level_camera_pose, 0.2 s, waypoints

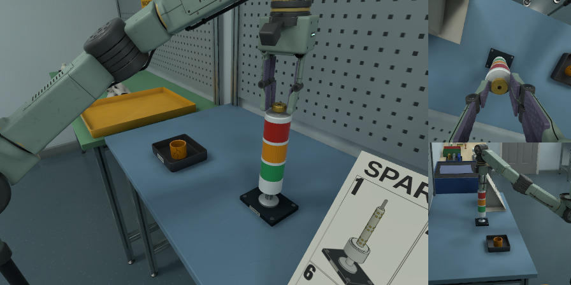R 123 163 453, 0 100 0, -81 0 59, 35. Base. Camera 429, -1 49 87, 100 2 0
R531541363500600500419500559035 B500500500

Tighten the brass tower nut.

R531541363500600500401500512035
